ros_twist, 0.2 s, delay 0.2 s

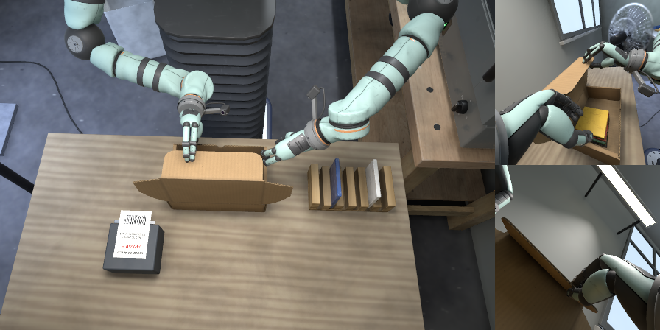R 492 -20 227, 94 1 -33, 33 -1 94, 0, tips 12 33 104, 15 45 106, 4 46 107. L 448 158 192, -35 -36 -86, -71 70 0, 28, tips 13 -19 105, 18 -60 106, 3 -60 105. Camera 822 108 977, -39 -1 -92, -4 100 1

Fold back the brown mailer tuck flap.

right_twist: {linear: {x: -0.023, y: -0.001, z: 0.020}, angular: {x: 0.00, y: 0.20, z: 0.02}}
right_gripper: {position: 0.000}
right_thumb: {thumb_x: -0.011, thumb_y: -0.071, thumb_z: 0.030}
right_index: {index_x: -0.006, index_y: 0.060, index_z: 0.025}
right_middle: {middle_x: -0.001, middle_y: 0.041, middle_z: 0.021}
left_twist: {linear: {x: 0.009, y: 0.019, z: -0.002}, angular: {x: -0.09, y: 0.04, z: 0.13}}
left_gripper: {position: 0.028}
left_thumb: {thumb_x: 0.000, thumb_y: 0.000, thumb_z: 0.000}
left_index: {index_x: 0.000, index_y: 0.000, index_z: 0.000}
left_middle: {middle_x: 0.000, middle_y: 0.000, middle_z: 0.000}
